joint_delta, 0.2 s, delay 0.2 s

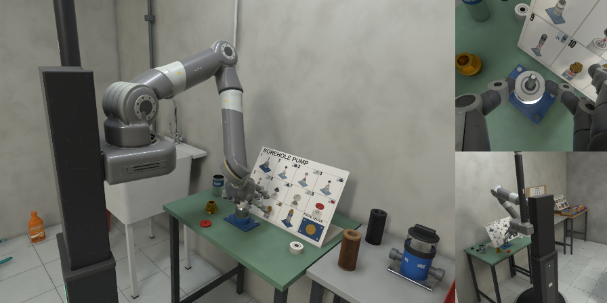R joints -20 65 -32 133 -24 -85 124, 498 41 102, 48 45 -75, 72 -70 4, 43, tips 0 -36 176, 30 95 176, 0 30 178, -30 95 177. Torso joints 936. Base. Camera -174 -838 659, 53 79 -30, 84 -55 4

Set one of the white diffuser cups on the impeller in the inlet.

R500500500500499501501601t500448502i500529483m500559501r500529482
